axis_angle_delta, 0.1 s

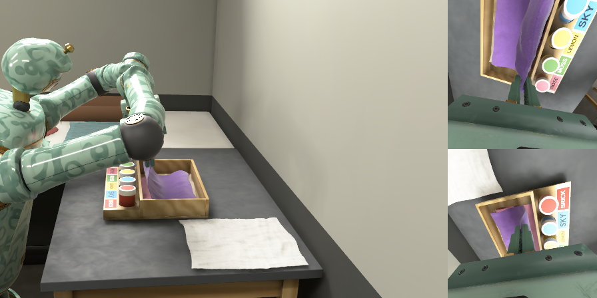R 485 32 138, 19 0 -98, -98 0 -19, 3. L 486 228 145, 18 -1 -98, -98 0 -18, 9. Base. Camera 402 -1280 585, 20 94 -29, 98 -19 6

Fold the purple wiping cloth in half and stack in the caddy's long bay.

right position: -0.3 0.0 -0.4; rotation: -0.31 0.95 0.00 1.2; gripper: 0.5
left position: -0.3 0.0 -0.4; rotation: 0.13 0.99 0.00 1.0; gripper: 0.4
base: 0.0 0.0 0.0
